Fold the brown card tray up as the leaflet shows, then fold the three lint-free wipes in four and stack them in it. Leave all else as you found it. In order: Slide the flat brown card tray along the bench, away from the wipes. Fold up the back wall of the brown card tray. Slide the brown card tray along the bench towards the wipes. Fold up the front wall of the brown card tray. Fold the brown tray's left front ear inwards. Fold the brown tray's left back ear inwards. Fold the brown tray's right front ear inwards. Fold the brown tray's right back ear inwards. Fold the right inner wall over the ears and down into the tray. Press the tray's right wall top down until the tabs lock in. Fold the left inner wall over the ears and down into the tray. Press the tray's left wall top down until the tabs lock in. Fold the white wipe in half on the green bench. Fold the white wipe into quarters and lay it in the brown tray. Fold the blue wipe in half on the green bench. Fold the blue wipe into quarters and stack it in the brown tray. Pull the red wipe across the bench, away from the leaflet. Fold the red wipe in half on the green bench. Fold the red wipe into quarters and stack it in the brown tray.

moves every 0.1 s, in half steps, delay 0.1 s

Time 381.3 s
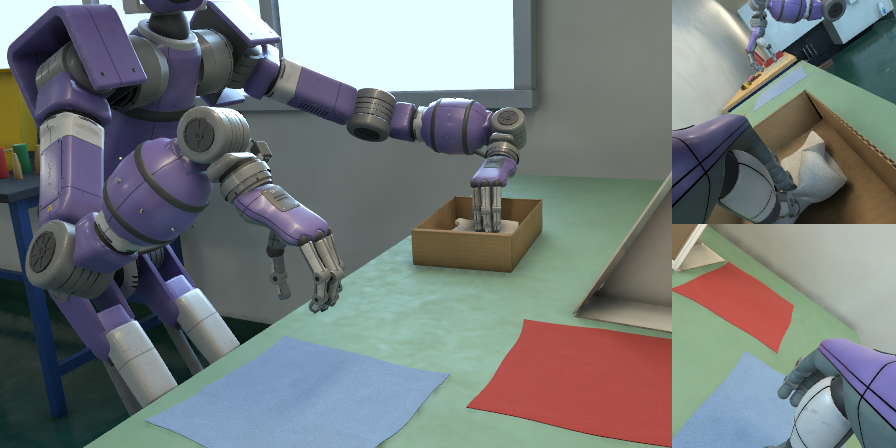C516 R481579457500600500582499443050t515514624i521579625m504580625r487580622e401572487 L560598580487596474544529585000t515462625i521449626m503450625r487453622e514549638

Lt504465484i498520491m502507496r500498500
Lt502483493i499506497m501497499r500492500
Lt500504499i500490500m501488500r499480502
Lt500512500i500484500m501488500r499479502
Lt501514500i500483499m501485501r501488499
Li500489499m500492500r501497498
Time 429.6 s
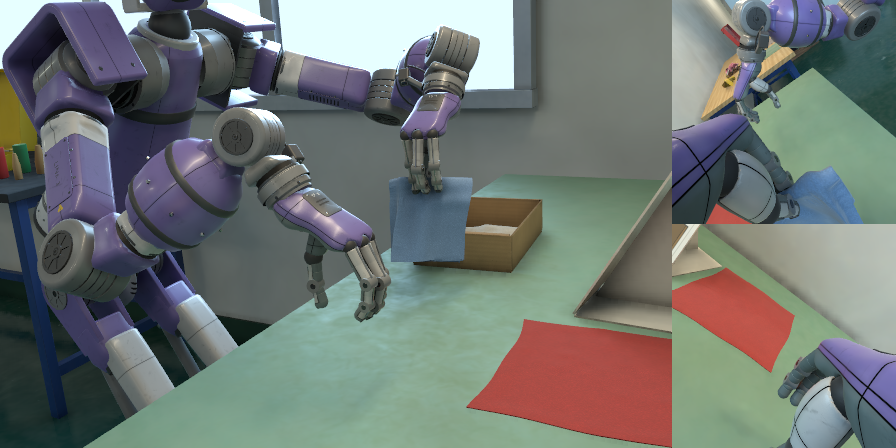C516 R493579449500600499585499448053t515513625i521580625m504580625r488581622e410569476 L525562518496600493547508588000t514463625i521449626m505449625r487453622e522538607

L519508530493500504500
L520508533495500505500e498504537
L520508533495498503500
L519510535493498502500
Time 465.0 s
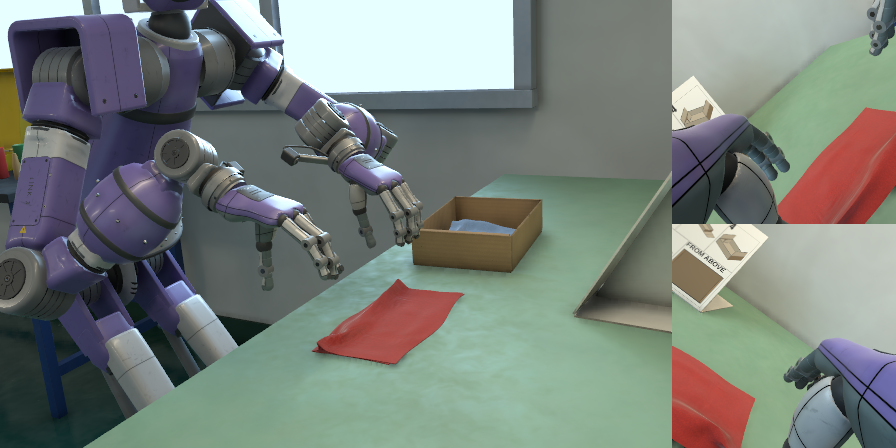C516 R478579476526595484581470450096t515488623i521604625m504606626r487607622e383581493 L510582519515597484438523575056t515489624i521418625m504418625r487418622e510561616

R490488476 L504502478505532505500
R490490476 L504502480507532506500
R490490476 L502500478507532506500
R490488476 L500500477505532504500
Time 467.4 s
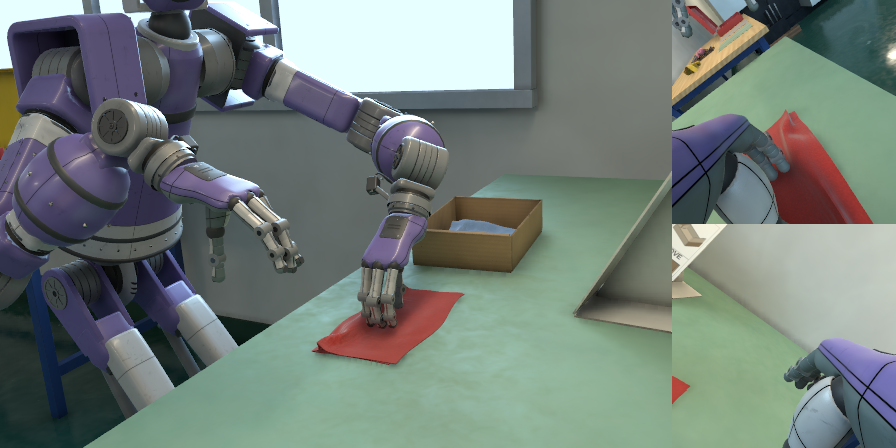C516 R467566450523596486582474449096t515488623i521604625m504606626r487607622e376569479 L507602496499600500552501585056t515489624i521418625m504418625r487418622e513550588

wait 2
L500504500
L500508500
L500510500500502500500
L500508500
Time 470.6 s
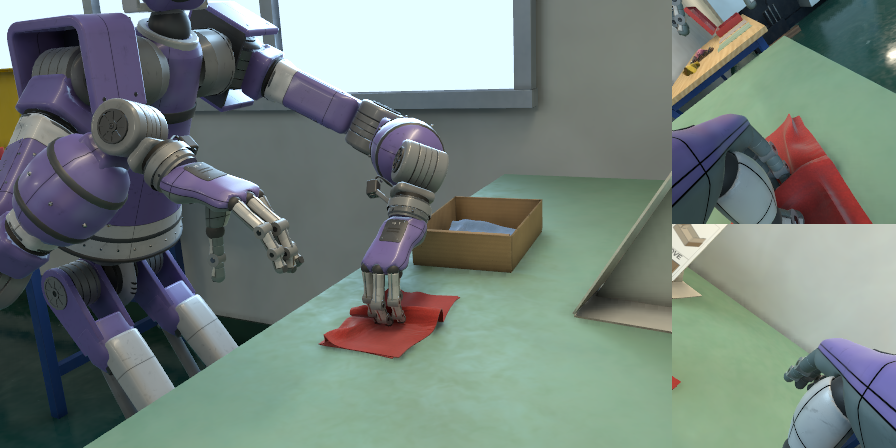C516 R467566450523596486582474449096t515488623i521604625m504606626r487607622e376569479 L507603496500600499553501585020t515474625i521439625m504439625r487446622e513550588

Lt500494500i500505500m500504500r500505500
L501508502t500494500i500506500m500504501
Lt501493500i500506500m500504501
Lt501493499i500506499m500505500
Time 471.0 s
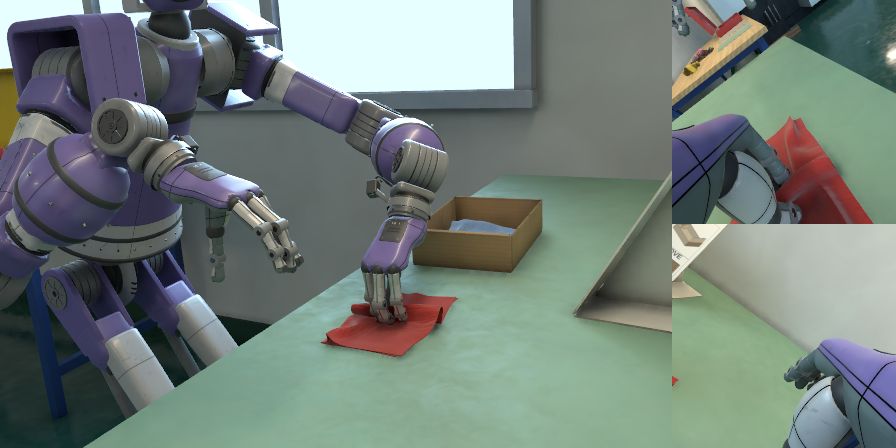C516 R467566450523596486582474449096t515488623i521604625m504606626r487607622e376569479 L507603496500600499553501585008t514468625i521445626m504444625r487452622e513550588

Lt500492499i500507498m500506499
Lt500497499m500506499
Li500502499m500506499
Lt501490497i500505498m500502498
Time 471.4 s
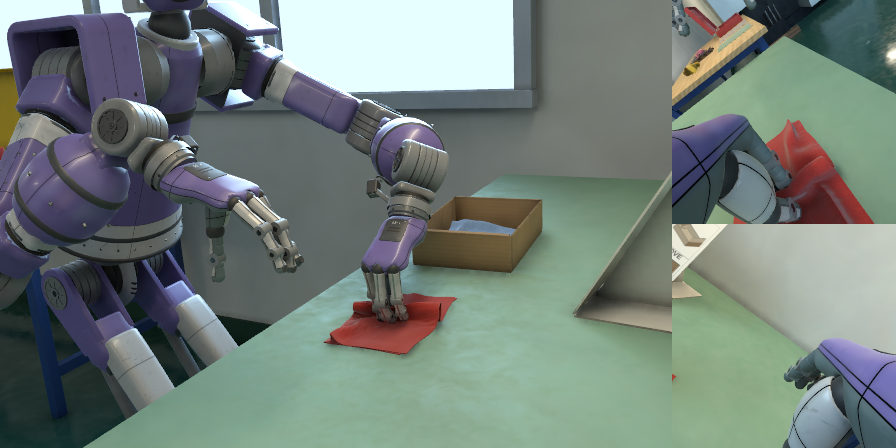C516 R467566450523596486582474449096t515488623i521604625m504606626r487607622e376569479 L507603496500600499553501585003t515466625i521449626m504448626r487453622e513550588

Lt502476492i499512495m501505497
Lt504465484i498519491m501508495
Lt505462481i497522489m501510494
hold
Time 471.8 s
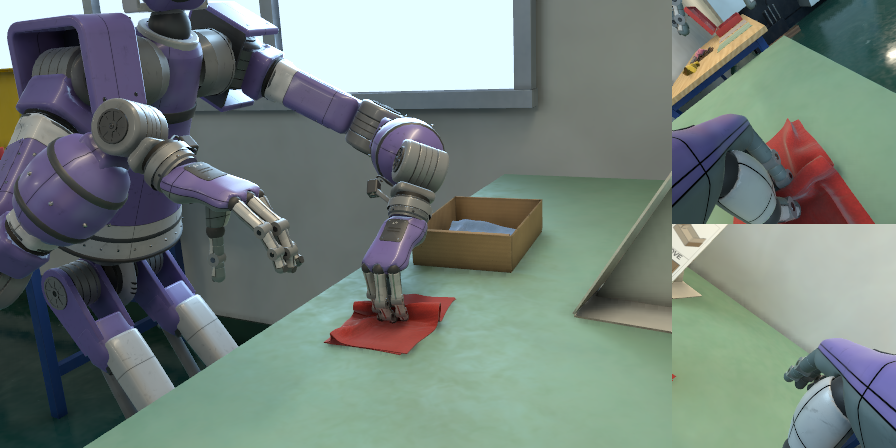C516 R467566450523596486582474449096t515488623i521604625m504606626r487607622e376569479 L507603496500600499553501585000t515464625i522449626m504449625r487453622e513550588

Lm502510495
hold
hold
hold
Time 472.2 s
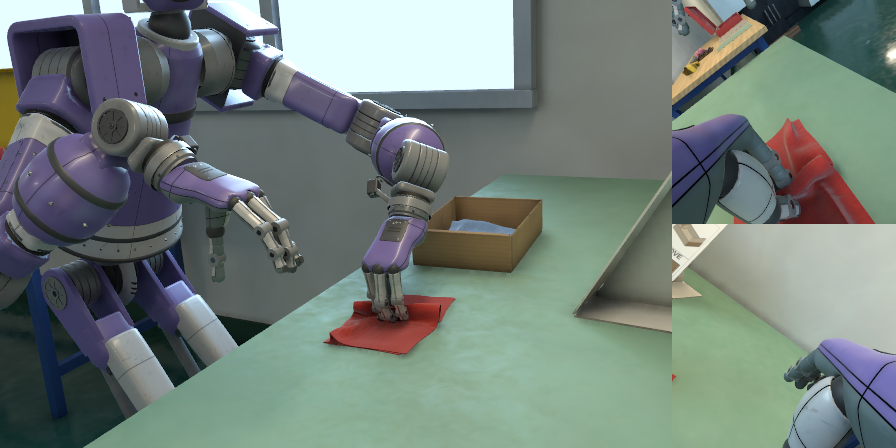C516 R467566450523596486582474449096t515488623i521604625m504606626r487607622e376569479 L507603496500600499553501585000t515464625i522449626m505449625r487453622e513550588

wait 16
L500496500
L498490501
L498478499
L500468500
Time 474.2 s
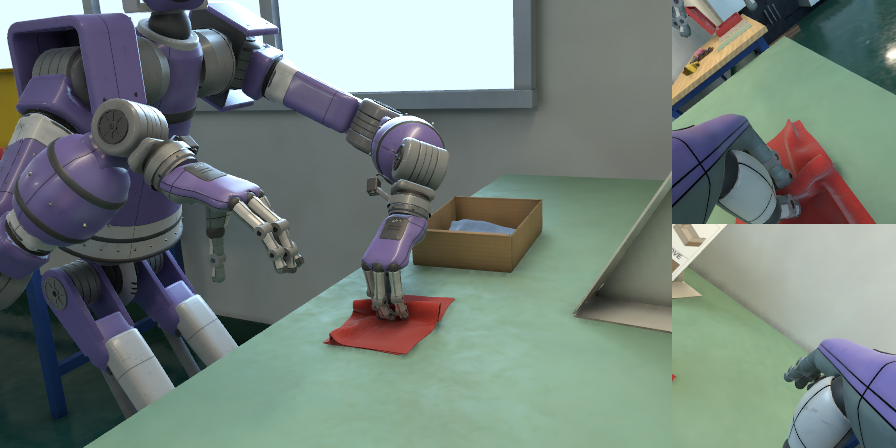C516 R467566450523596486582474449096t515488623i521604625m504606626r487607622e376569479 L507602496500600500553501585000t515464625i522449626m506449625r487453622e513550588

L500458500
L500456500
L500454500
L500456500
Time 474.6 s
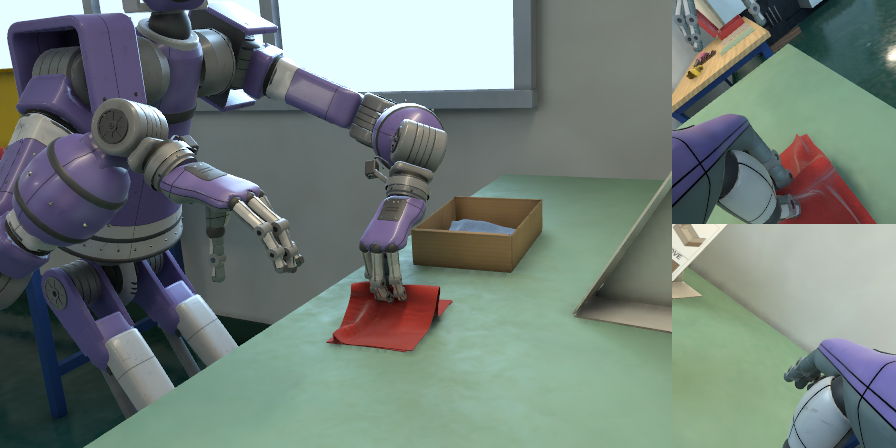C516 R467566450523596486582474449096t515488623i521604625m504606626r487607622e376569479 L507594496500600499553501585000t515464625i522449626m506449625r487453622e515547589

L500454500
L500454500
L501452502
L501450502
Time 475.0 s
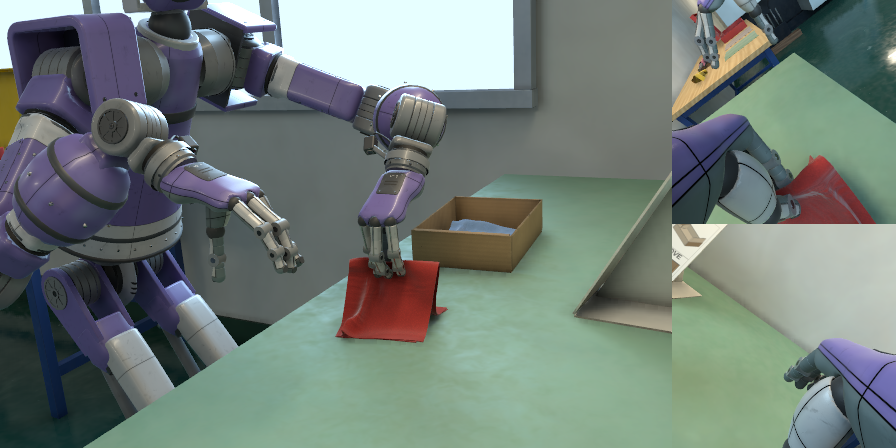C516 R467566450523596486582474449096t515488623i521604625m504606626r487607622e376569479 L507585496500600499553501585000t515464625i522449626m506449625r487453622e517543589

L503452505e512470501
L503454505
L505460505
L504464507
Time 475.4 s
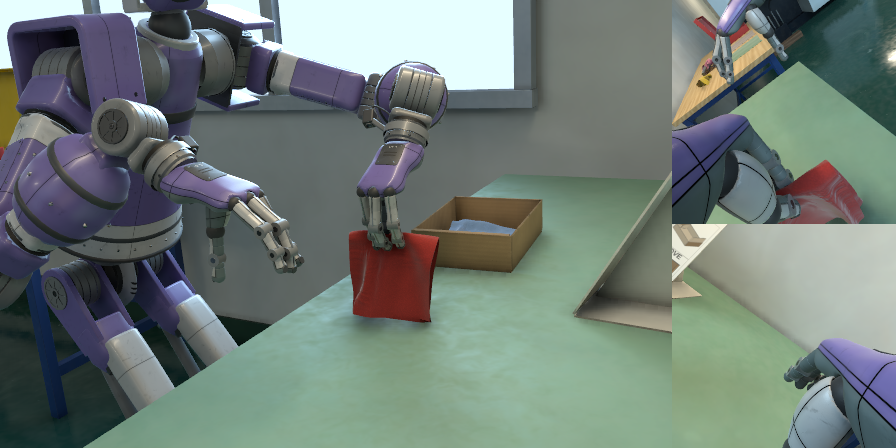C516 R467566450523596486582474449096t515488623i521604625m504606626r487607622e376569479 L508575497500600499553501585000t515464625i522449626m506449625r487453622e519537589

L507470510500498500500
L511474513498498501500
L515476519498496501500
L520478524498496501500
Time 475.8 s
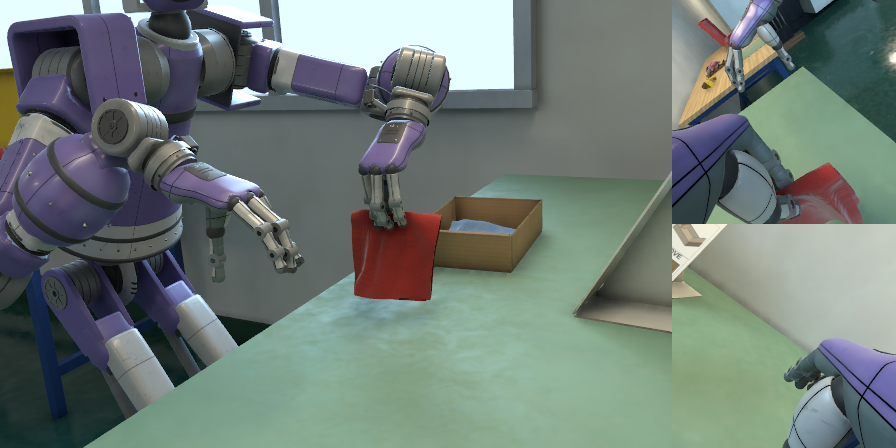C516 R467566450523596486582474449096t515488623i521604625m504606626r487607622e376569479 L509568499500600499552501585000t515464625i522449626m506449625r487453622e520535591

L523480529498498501500
L526482532497498503500
L530484535
L533486538498498501500
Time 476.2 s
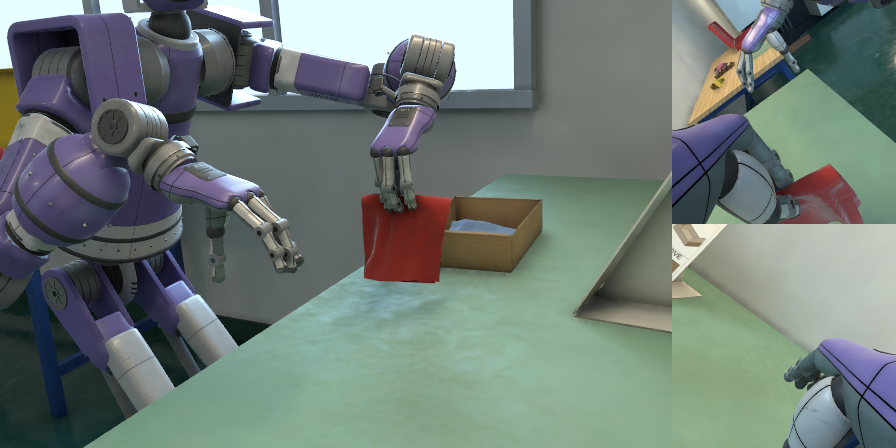C516 R467566450523596486582474449096t515488623i521604625m504606626r487607622e376569479 L514564505498600496550504586000t515464625i522449626m506449625r487453622e522534597

L533490538498496501500
L533494538
L528496533499498502500
L520498524
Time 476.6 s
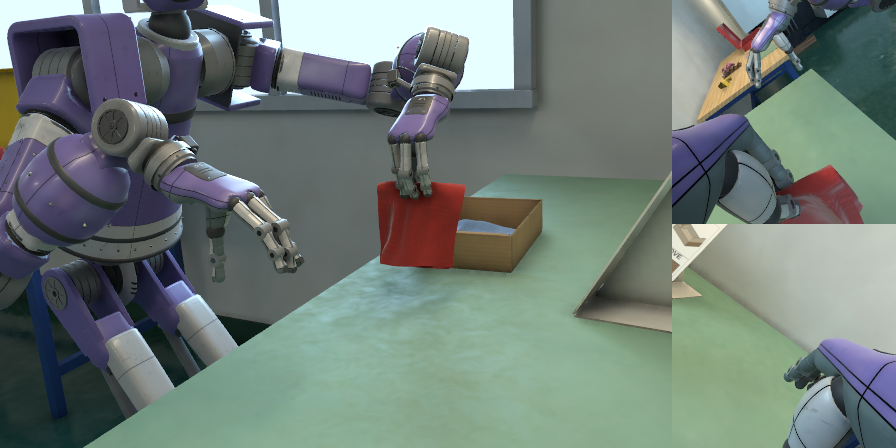C516 R467566450523596486582474449096t515488623i521604625m504606626r487607622e376569479 L520562513497600495548506587000t515464625i522449626m506449625r487453622e523534605

L511500513
hold
hold
hold
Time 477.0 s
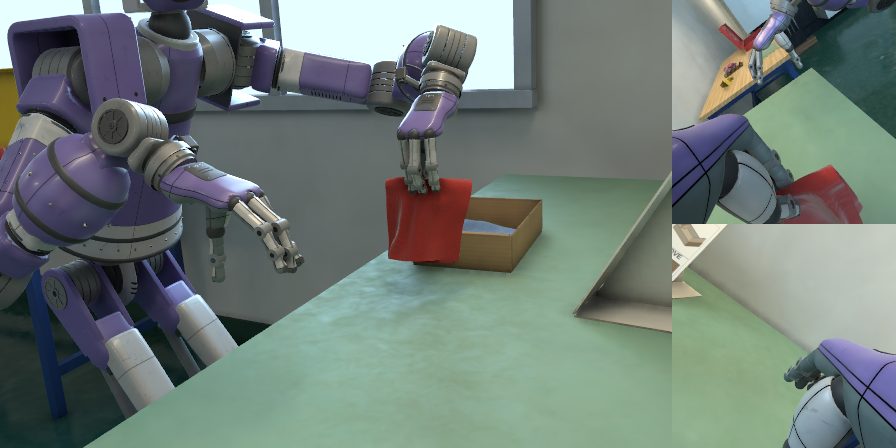C516 R467566450523596486582474449096t515488623i521604625m504606626r487607622e376569479 L523561516497600494548506588000t515464625i522449626m506449625r487453622e523534607

hold
hold
hold
hold
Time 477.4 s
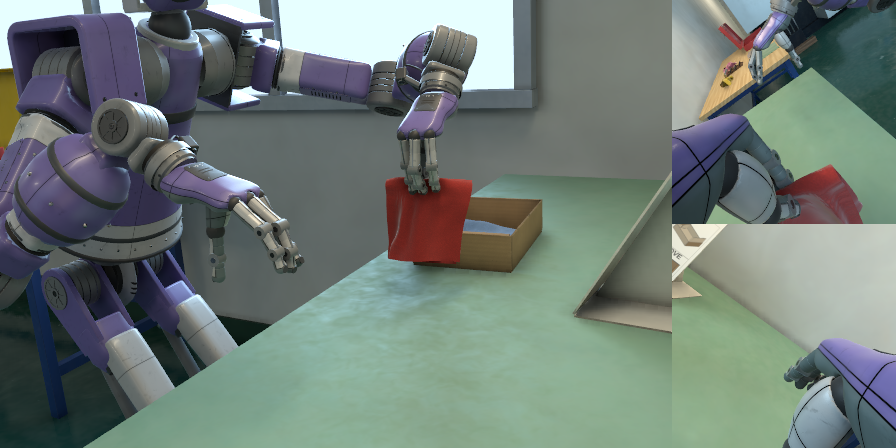C516 R467566450523596486582474449096t515488623i521604625m504606626r487607622e376569479 L523561516497600495548506588000t515464625i522449626m506449625r487453622e523534607

L505500505498500501500
L509502513
L512506522495498503500e501502527
L515506527493498502500
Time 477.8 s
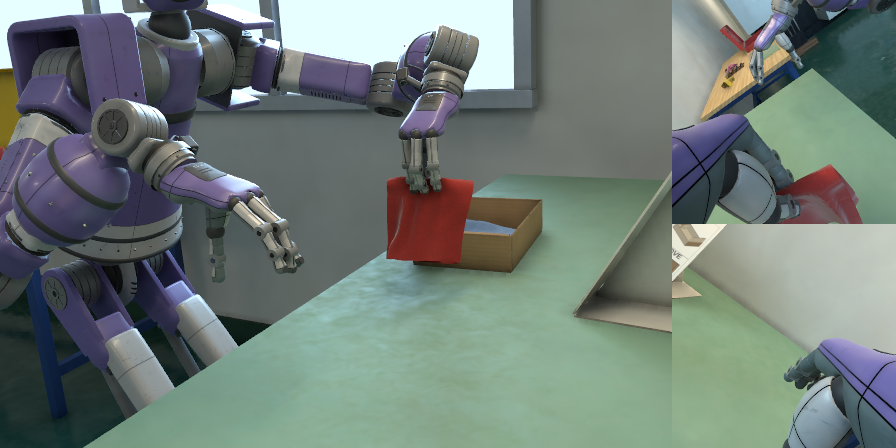C516 R467566450523596486582474449096t515488623i521604625m504606626r487607622e376569479 L524562518496600493548508588000t515464625i522449626m506449625r487453622e523534610

L519506530493498502500
L520508533493498504500
L519510535493498504500
L521510535493498504500
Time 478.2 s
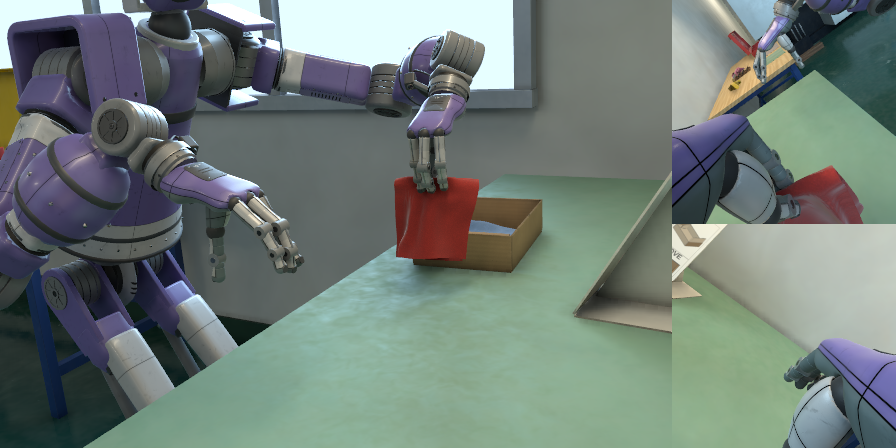C516 R467566450523596486582474449096t515488623i521604625m504606626r487607622e376569479 L527563523494599489546513588000t515464625i522449626m506449625r487453622e523536616

L519510535495500505500
L519510535495500505500
L519510535493498502500
L519510535493498502500
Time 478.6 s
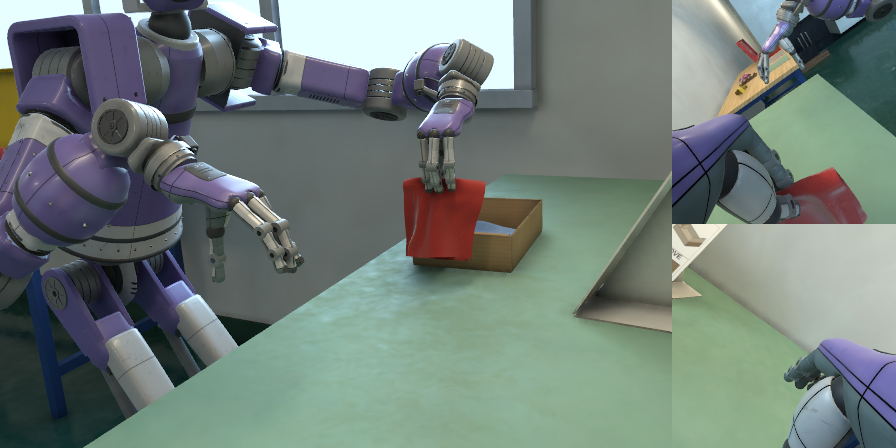C516 R467566450523596486582474449096t515488623i521604625m504606626r487607622e376569479 L532565530491598484545518587000t515464625i522449626m506449625r487453622e522538623

L519510536493500504500
L519512536490500506500
L517512534490500506500
L517514536490500506500e489504530
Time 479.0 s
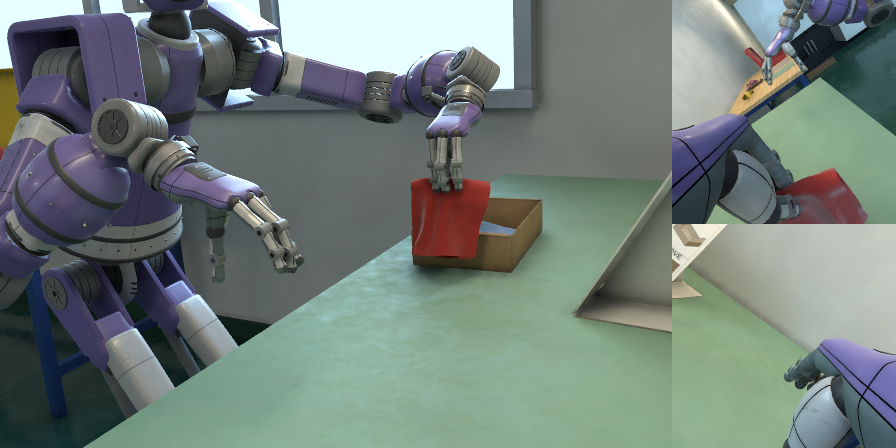C516 R467566450523596486582474449096t515488623i521604625m504606626r487607622e376569479 L535567537489597478544525586000t515464625i522449626m506449625r487453622e519540630

L517514534490500506500
L519514535490500506500
L517514534492500506500
L517512534493500504500
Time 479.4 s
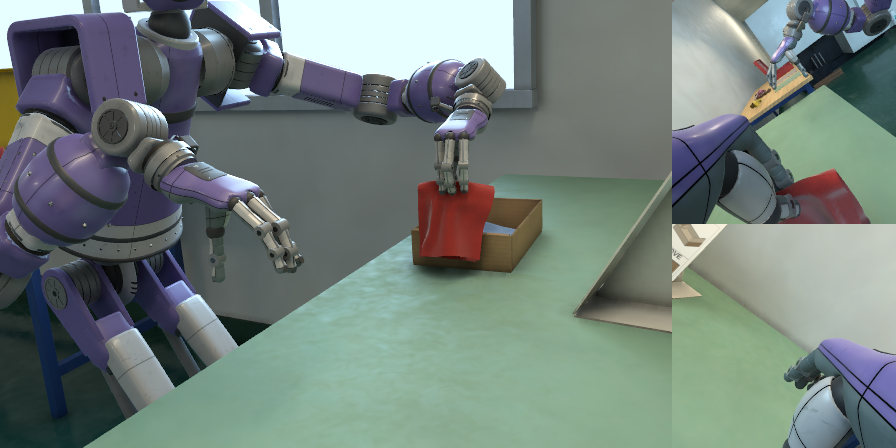C516 R467566450523596486582474449096t515488623i521604625m504606626r487607622e376569479 L539570545485594470543534584000t515464625i522449626m506448625r487453622e517542637

L517512536493500504500
L517510536493500504500
L519510536493500504500
L517510534493500504500
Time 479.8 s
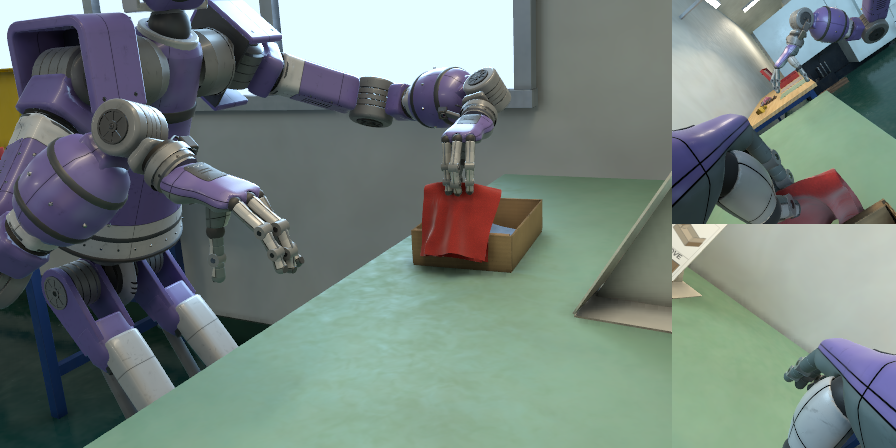C516 R467566450523596486582474449096t515488623i521604625m504606626r487607622e376569479 L543572551482592465542539582000t515464625i522449626m506448625r487453622e515543640

L519510535493500504500
L517510536493500502500
L517510536493500502500
L517510536495500503500
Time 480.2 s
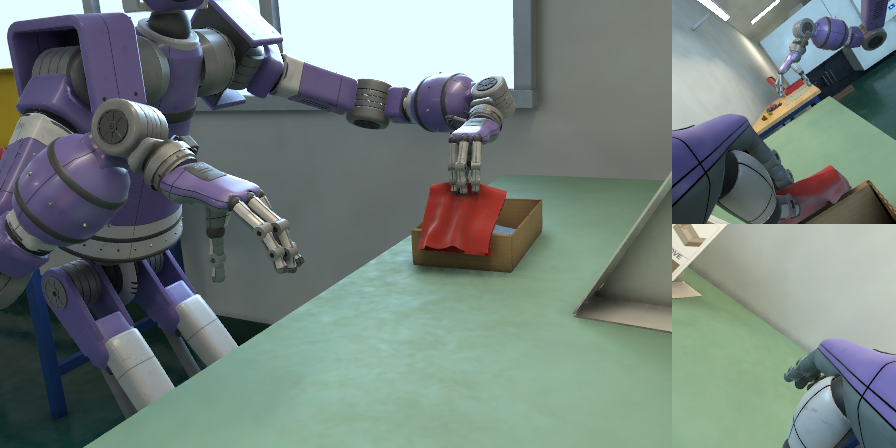C516 R467566450523596486582474449096t515488623i521604625m504606626r487607622e376569479 L546574558480590460541544580000t515464625i522449626m506448625r487453622e513544642

L517510534497500503500
L518510532e500492506
L518512532
L517512534
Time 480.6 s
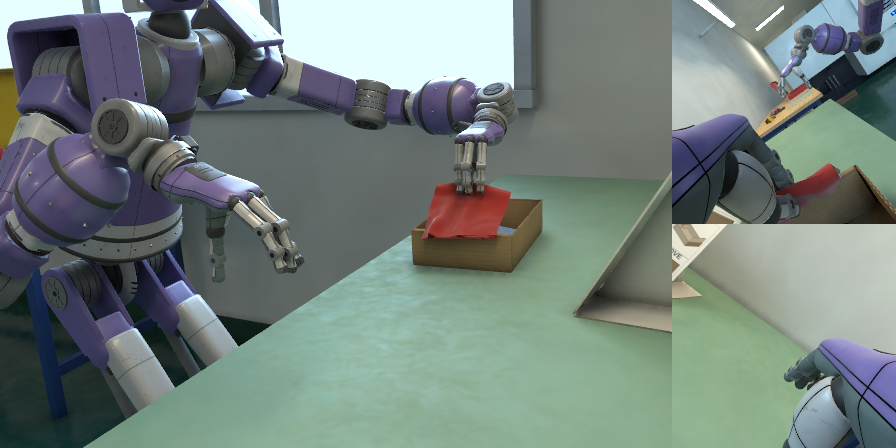C516 R467566450523596486582474449096t515488623i521604625m504606626r487607622e376569479 L550576565479588458540547579000t515464625i522449626m506448625r487453622e513544644

L516514532
L516516532502500499500
L513520527505500497500
L514524525507500496500
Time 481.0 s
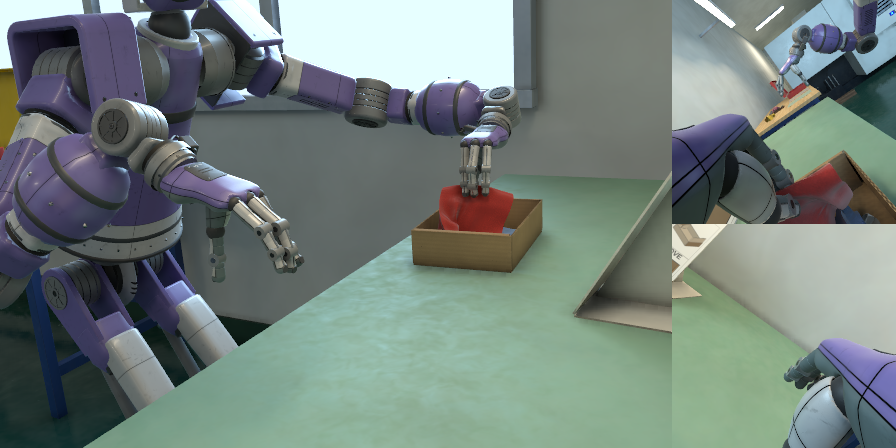C516 R467566450523596486582474449096t515488623i521604625m504606626r487607622e376569479 L553579572479588458540547579000t515464625i522449626m506448625r487453622e513544644

L512528524509500496500
L512528524509500496500
L512530522510500494500
L511530520510500494500
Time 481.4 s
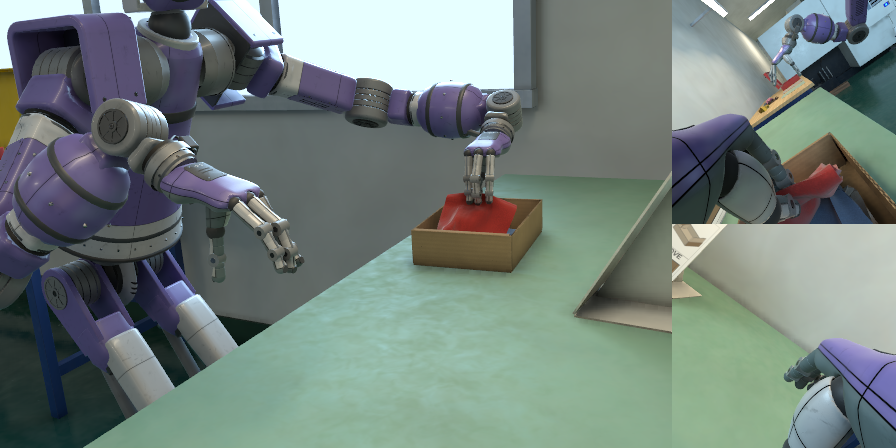C516 R467566450523596486582474449096t515488623i521604625m504606626r487607622e376569479 L556584578481591463541541581000t515464625i522449626m506448625r487453622e513544644

L509528519510500494500
L508526517510500494500
L506522514509500496500
L504516509507500498500
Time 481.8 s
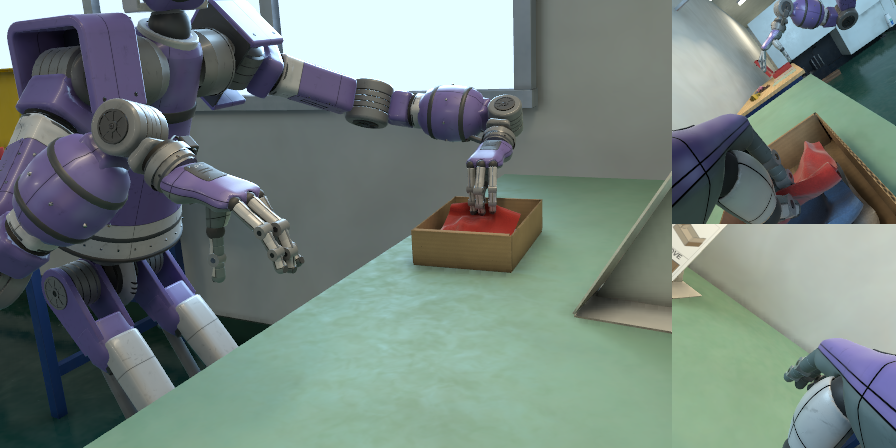C516 R467566450523596486582474449096t515488623i521604625m504606626r487607622e376569479 L558590582485594470543534584000t515464625i522449626m506448625r487453622e513544643

L503508505
L501502502501500498500
hold
L500500500
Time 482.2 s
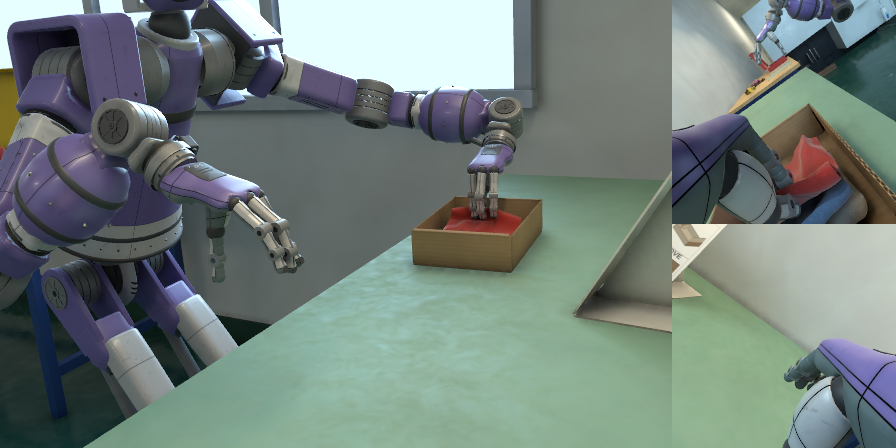C516 R467566450523596486582474449096t515488623i521604625m504606626r487607622e376569479 L559593583486595472543531585000t515464625i522449626m506448625r487453622e513544643

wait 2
Li497521490
Lt503471487i498515493m499506496r500496500
Lt501489495i499497499m498495498r500490500
Lt500506499i500487500m499486500r500480502
Lt500511500i500484500m500487500r500486500
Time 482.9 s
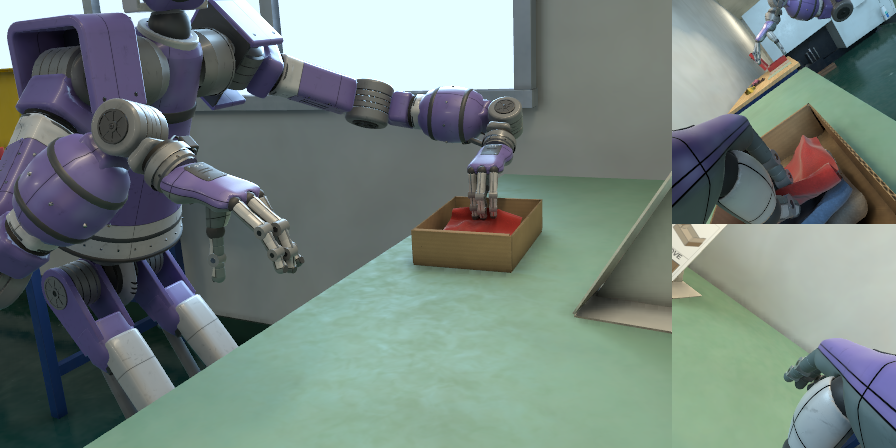C516 R467566450523596486582474449096t515488623i521604625m504606626r487607622e376569479 L559593583486595472543531585001t515463624i521448626m504446625r487449622e513544643

Lt500515502i500486500m500489501r501492499
Lt500508501i500494500m500495500r500496499
Lt500502500i500499500m500499500r500497500
Li500501500
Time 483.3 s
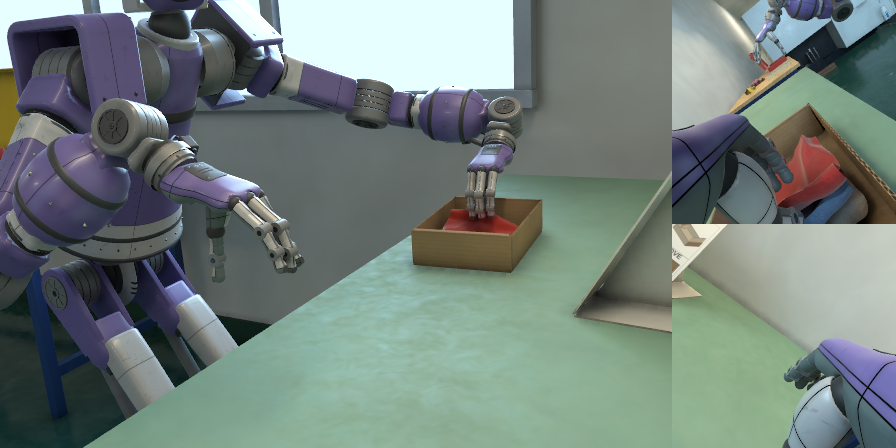C516 R467566450523596486582474449096t515488623i521604625m504606626r487607622e376569479 L559593583486595472543531585028t515475624i521432625m504432625r488434622e513544643

hold
hold
L503500505502500499500
L507502512507500498500
L512504518511500497500
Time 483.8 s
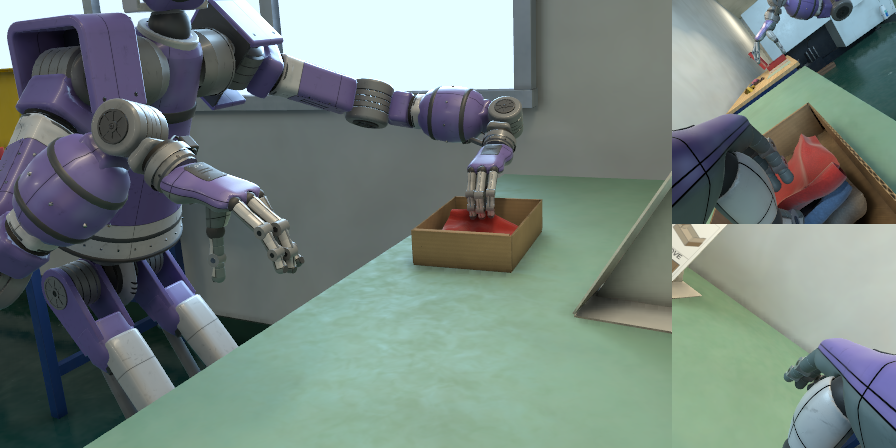C516 R467566450523596486582474449096t515488623i521604625m504606626r487607622e376569479 L559593584487595473543530585027t515474624i521432626m504433625r487432622e513544643

L513502520514502494500
L508494515515502492500
L502484507515500492500
L501472502512500493500
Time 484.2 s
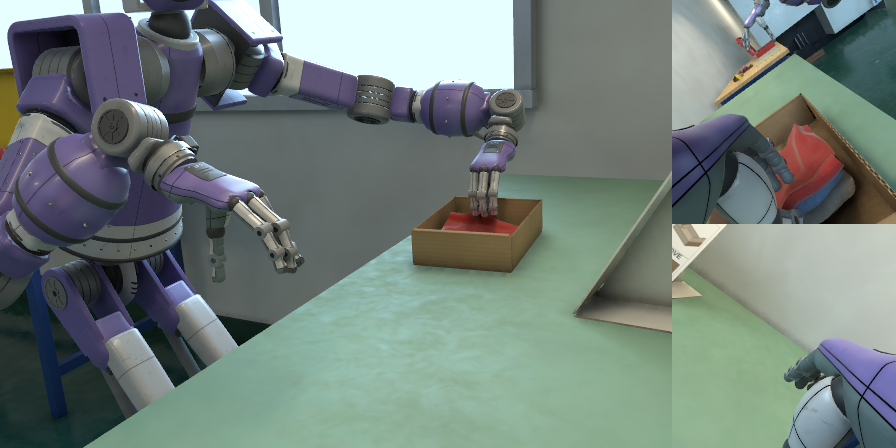C516 R467566450523596486582474449096t515488623i521604625m504606626r487607622e376569479 L561592588491598483545519587027t515474624i521432626m504433625r487432622e514542643

L500460500512500493500e504474514
L501458498512500495500e503472513
L498462499509500496500
L496466499507500498500
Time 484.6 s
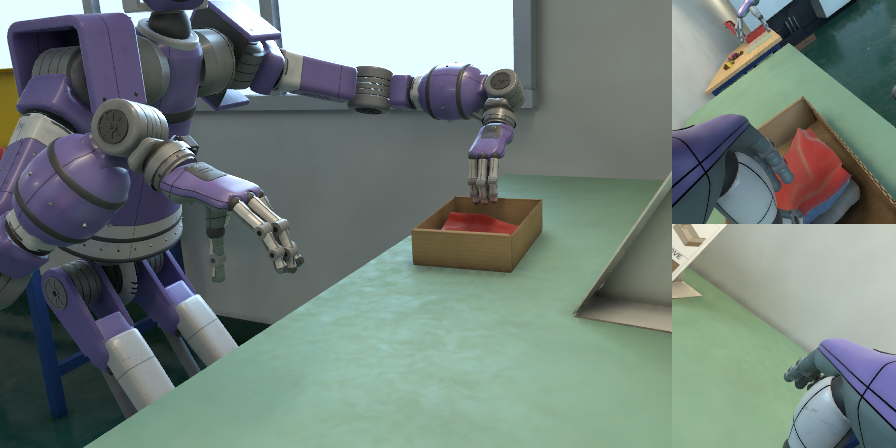C516 R467567450523596486582474449096t515488623i521604625m504606626r487607622e376569479 L562585588495600492546510588027t515474624i521432626m504433625r487432622e514537646

L497466497505500497500
L493466494505500497500
L493464494505500497500
L491466495507500498500
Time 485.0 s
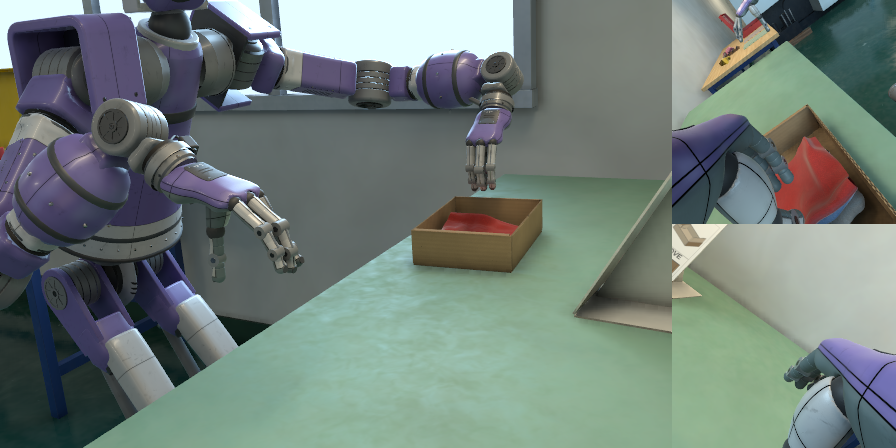C516 R467566450523596486582474449096t515488623i521604625m504606626r487607622e376569479 L561578587498600496546505589027t515474624i521432626m504433625r487432622e515534647

L491470495505500497500
L493476496505500497500
L495482496
L497490497
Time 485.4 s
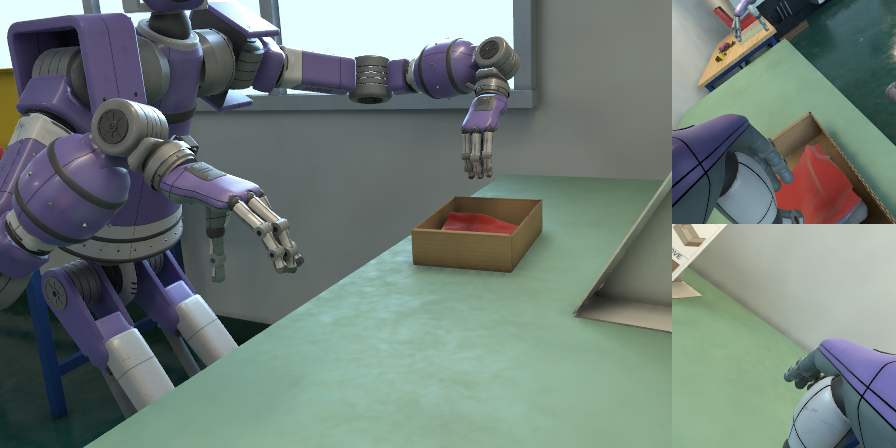C516 R467566450523596486582474449096t515488623i521604625m504606626r487607622e376569479 L559572587500600500546501589027t515474624i521432626m504433625r487432622e515532649

L499496498
hold
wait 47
L494496492500494500500t500501500i500499500m500498500r500498500
L486494482500488500500t500507500i500493500m500493500r500492500
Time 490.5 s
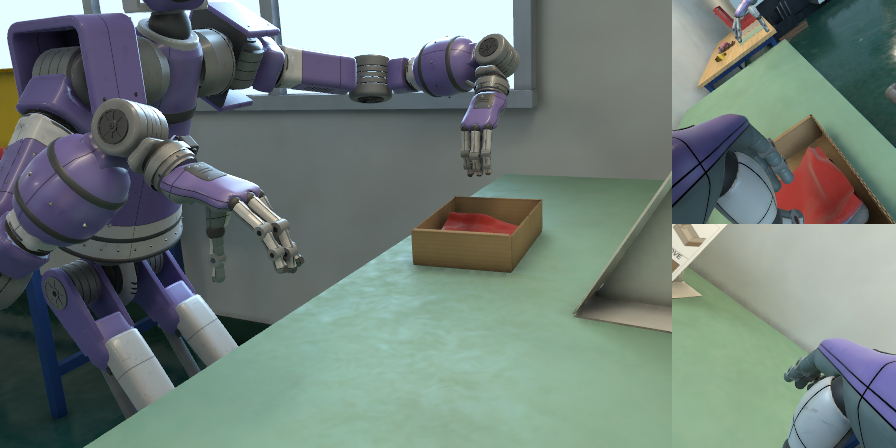C516 R467566450523596486582474449096t515488623i521604625m504606626r487607622e376569479 L559571586500600500546501589027t515474624i521432626m504433625r487432622e515531649

L479490471498480499500t500513500i500488500m500487500r500489500
L473488463496474501500t500516500i500484500m500484500r500487500
L468486458494470500500t500518500i500483500m500483500r500485500
L467484455494468500500t500518500i500483500m500483500r500483500
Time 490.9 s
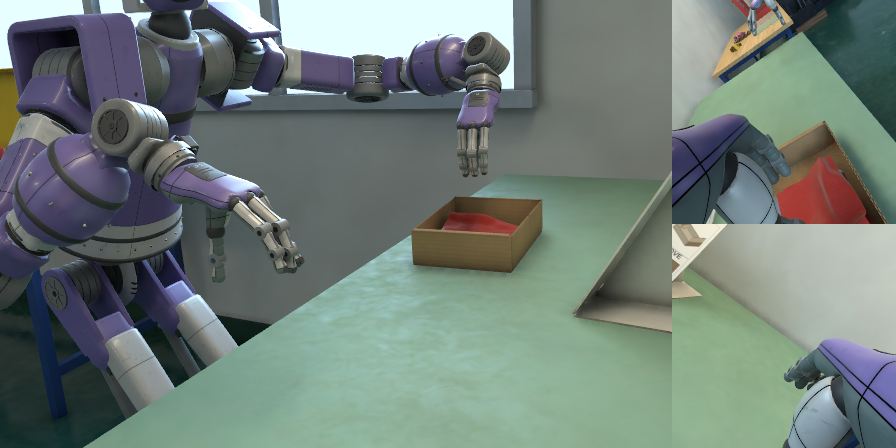C516 R467566450523596486582474449096t515488623i521604625m504606626r487607622e376569479 L555569581500600499534501594051t515486624i521420626m504420625r487421622e513531652

L466486453494466500500t500517500i500486500m500483500r500480500
L466488453496464501500t500515499i500486499m500485500r500483499e491488518
L466492453495466503500
L466492453494468500500i500495499
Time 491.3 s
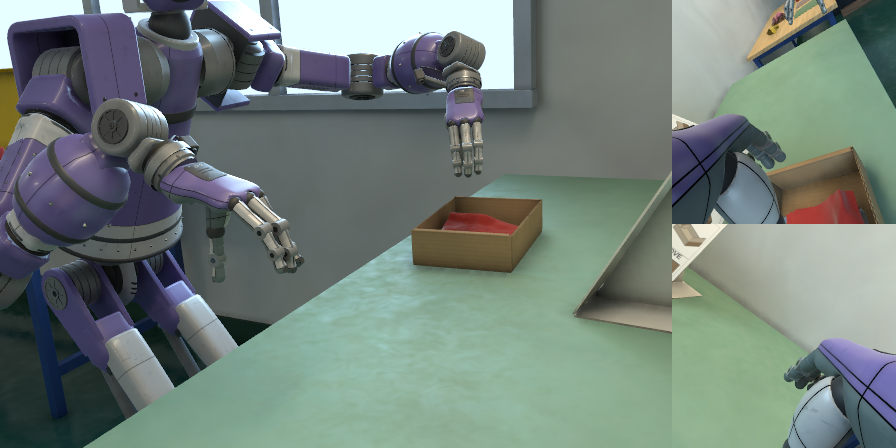C516 R467566450523596486582474449096t515488623i521604625m504606626r487607622e376569479 L548566571500600495510505599094t515508624i521399625m504398625r487397622e511530656

L464496452494468500500
L465498455492466498500
L464500457492466498500
L464502457492468498500
